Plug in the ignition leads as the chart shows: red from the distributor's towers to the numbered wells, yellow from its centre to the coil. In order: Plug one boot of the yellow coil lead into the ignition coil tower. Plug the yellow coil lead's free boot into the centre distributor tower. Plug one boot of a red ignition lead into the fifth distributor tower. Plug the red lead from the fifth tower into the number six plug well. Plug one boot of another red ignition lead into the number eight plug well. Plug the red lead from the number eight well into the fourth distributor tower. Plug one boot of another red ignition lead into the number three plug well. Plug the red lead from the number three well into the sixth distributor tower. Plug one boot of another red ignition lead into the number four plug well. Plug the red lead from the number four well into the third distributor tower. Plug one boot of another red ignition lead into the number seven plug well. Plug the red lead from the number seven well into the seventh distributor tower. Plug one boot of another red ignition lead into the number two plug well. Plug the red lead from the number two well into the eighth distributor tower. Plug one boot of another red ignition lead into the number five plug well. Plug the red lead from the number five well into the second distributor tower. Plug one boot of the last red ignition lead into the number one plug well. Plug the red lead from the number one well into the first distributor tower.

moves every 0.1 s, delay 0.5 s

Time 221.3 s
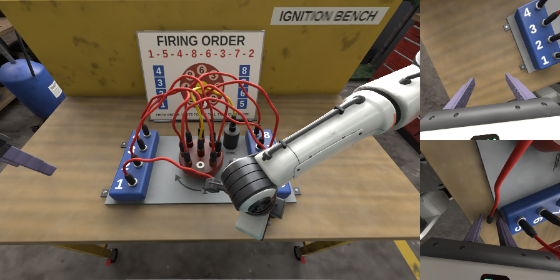C550 R540619285539591513541470586038e580528299 L390595307503599517597501475090e363535225 E500550

hold
R500495500
R499489500500501500500
R497480501502503502500
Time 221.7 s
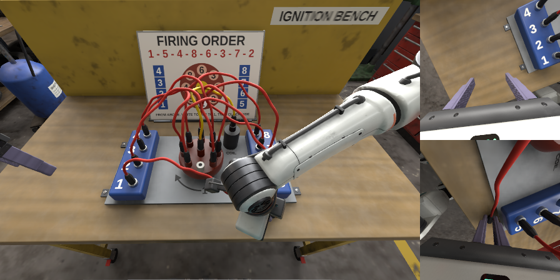C550 R540619285539591513541471586016e580528299 L390595307503599517597501475090e363535225 E500550

R494472503503505504500
R488464506506510507500
R483459508508514509500
R479457510511517512500
R477456511513520514500e506473491
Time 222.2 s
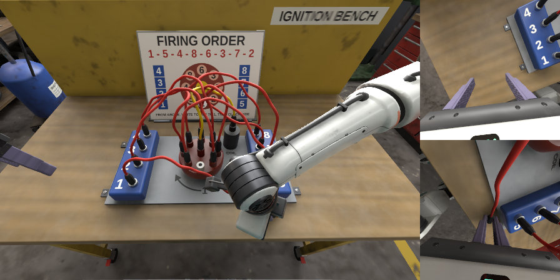C550 R540615285538592513542470586016e581526299 L390595307503599517597501475090e362535225 E500550

R474459512514520515500e499472491
R470465512515519516500
R465472513517519517500
R462479514517518517500
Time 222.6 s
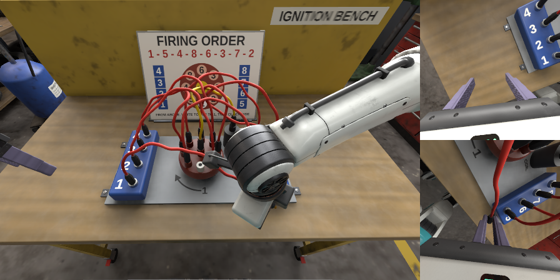C550 R534599288529594517559468574016e585516296 L390595307503599517597501475090e363535225 E500550

R458484515516518518500
R456488516515518518500
R459495518514516516500
R466504519513513514500
